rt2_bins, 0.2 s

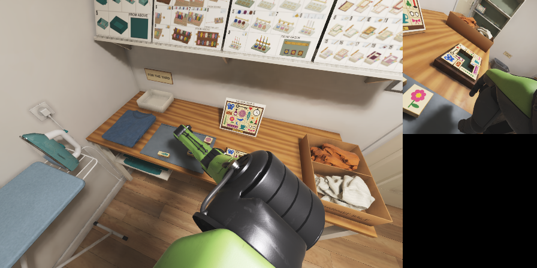R 383 -439 80, -3 -3 -100, -95 -30 3, 36, tips 15 12 124, 15 81 125, 6 43 74, -10 40 66. Base. Head -52 49. Camera 91 -62 828, 41 -52 -75, -78 -62 0

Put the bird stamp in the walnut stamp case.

0 129 128 127 128 128 128 161 128 128 128 128 128 128 128 128 128 128 128 128 158 128 128 128 128
